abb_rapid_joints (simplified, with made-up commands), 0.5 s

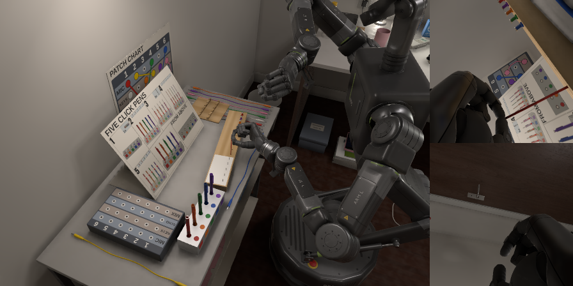R joints 132 17 -100 120 26 -37 37, 420 166 1159, 86 36 -36, -29 93 23, 4, tips 17 33 106, 18 61 108, 6 43 74, -10 40 66, -21 39 60. L joints 36 46 -61 125 -36 -30 -4, 501 71 905, 100 0 -2, -1 100 -8, 0, tips 18 -39 106, 19 -52 108, 7 -44 68, -10 -41 60, -22 -40 55. Torso joints 228. Base. Camera 441 916 1695, 10 -71 -70, -99 -14 0
T_ROB_R: MoveAbsJ [131.7,16.7,-99.9,119.6,26.1,-36.7,36.7], v10, fine, tool0;
T_ROB_R: g_MoveTo 4.0;
T_ROB_R: Set_thumb [17.5,33.2,106.5];
T_ROB_R: Set_index [18.2,61.3,107.8];
T_ROB_R: Set_middle [6.3,43.1,74.1];
T_ROB_R: Set_ring [-9.8,40.1,66.5];
T_ROB_R: Set_little [-21.3,39.2,59.7];
T_ROB_L: MoveAbsJ [36.4,45.7,-61.3,124.7,-35.7,-29.7,-4.0], v10, fine, tool0;
T_ROB_L: g_MoveTo 0.0;
T_ROB_L: Set_thumb [17.5,-39.1,106.4];
T_ROB_L: Set_index [19.1,-52.2,107.6];
T_ROB_L: Set_middle [6.6,-44.2,67.6];
T_ROB_L: Set_ring [-10.1,-41.0,60.3];
T_ROB_L: Set_little [-21.8,-40.2,54.7];
Set_torso [227.6];
Set_base [0.0,0.0,0.0];

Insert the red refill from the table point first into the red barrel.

T_ROB_R: Set_thumb [17.5,33.3,106.5];
T_ROB_R: Set_index [18.2,61.5,107.8];
T_ROB_R: Set_middle [6.1,43.9,74.4];
T_ROB_R: Set_ring [-9.7,39.5,66.1];
T_ROB_R: Set_little [-21.0,39.2,60.0];
T_ROB_L: MoveAbsJ [35.2,45.4,-60.8,124.0,-37.1,-29.0,-3.4], v20, fine, tool0;
T_ROB_L: g_MoveTo 0.4;
T_ROB_L: Set_thumb [17.6,-41.1,105.4];
T_ROB_L: Set_index [19.1,-50.1,106.6];
T_ROB_L: Set_middle [6.6,-44.3,67.8];
T_ROB_L: Set_ring [-10.2,-41.0,60.3];
T_ROB_L: Set_little [-21.5,-40.2,54.8];
